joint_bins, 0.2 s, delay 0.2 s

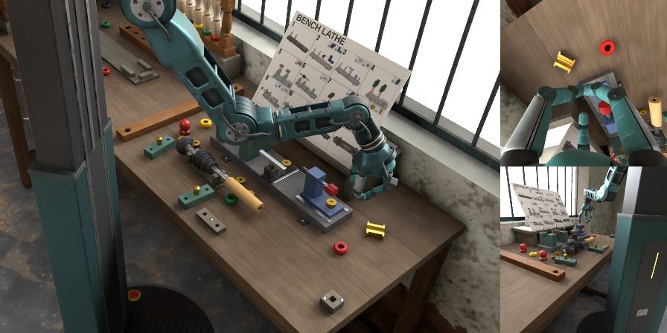R joints -14 27 77 -13 -66 -161, 584 102 135, 0 -1 -100, -100 7 0, 34, tips 0 -6 148, 5 3 149, -56 32 153. Torso joints 813. Base. Camera 425 -1018 1093, -9 77 -64, 98 17 7

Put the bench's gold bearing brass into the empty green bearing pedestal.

128 128 128 128 128 128 85 128 128 128 128 128 128 128 128 128 128 132 128 128
